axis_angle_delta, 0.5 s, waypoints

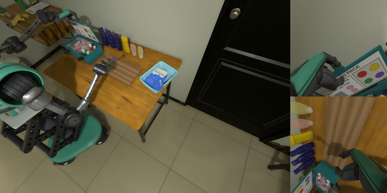R 512 -255 855, 54 84 -7, 20 -21 -96, 43, tips 18 50 120, 21 107 124, 4 110 125, -10 40 66, -22 39 59. L 684 85 981, 47 -3 -88, -88 9 -47, 19, tips 15 -30 124, 24 -64 125, 7 -64 125, -10 -40 66, -21 -39 60. Base. Camera 47 -903 1528, 43 30 -86, 47 -88 -7

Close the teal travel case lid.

right gripper: 4.3; thumb: 0.0 0.0 0.0; index: 0.0 0.2 0.0; middle: 0.0 0.0 0.0; ring: 0.0 0.0 0.0; little: 0.0 0.0 0.0
left position: -1.1 0.1 -0.3; rotation: -0.14 -0.95 -0.28 1.6; thumb: 0.0 0.0 0.0; index: 0.0 0.0 0.0; middle: 0.0 0.0 0.0; ring: 0.0 0.0 0.1; little: 0.0 0.0 0.0
base: 0.0 0.0 0.0
